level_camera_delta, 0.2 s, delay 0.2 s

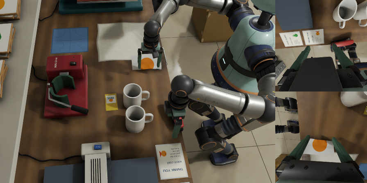R 84 1029 934, 0 100 0, -99 0 -12, 80. L 153 906 535, 0 100 0, -11 0 99, 80. Camera 1105, 2 80 60, 100 -3 0

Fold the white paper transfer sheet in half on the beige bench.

R499534531500503500500 L500500500
